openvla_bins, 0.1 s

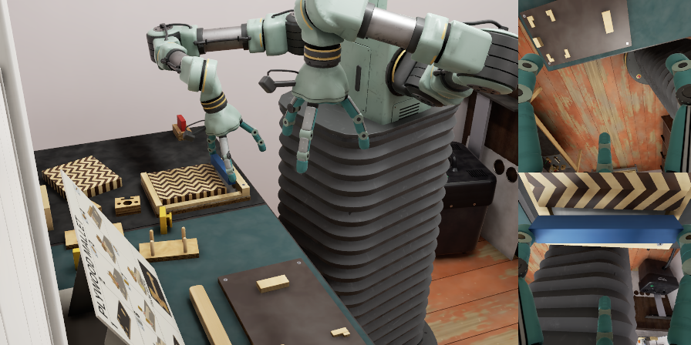R -53 -37 1624, 33 80 51, 12 -57 81, 142, tips 0 -87 144, 76 45 143, -57 33 151. L 102 -48 1125, 0 88 47, -61 -38 70, 142, tips 0 82 147, 71 -41 147, -71 -41 147. Base. Camera 812, 0 -88 -47

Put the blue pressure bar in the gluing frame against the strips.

129 131 130 128 128 128 233 128 128 128 128 128 128 128 128 128 128 128 128 128 128 128 255 128 128 128 128 128 128 128 128 128 128 128 128
